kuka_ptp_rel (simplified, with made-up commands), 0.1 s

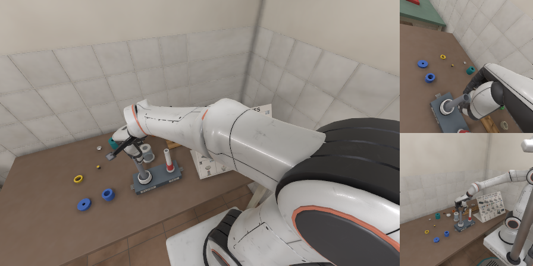R joints -23 -14 130 -1 33 -21, 473 210 200, -1 -3 -100, 87 50 -2, 12, tips 22 43 177, 22 89 178, 10 64 89, -14 60 80, -31 60 72. Torso joints 519. Base. Camera 15 125 737, 64 -28 -71, -40 -92 0

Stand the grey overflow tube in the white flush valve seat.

GRIP(19.6)
SET_middle({middle_x -1.0, middle_y 2.0, middle_z 3.0})
SET_ring({ring_x 0.0, ring_y -1.0, ring_z 4.0})
SET_little({little_x 0.0, little_y 1.0, little_z 2.0})
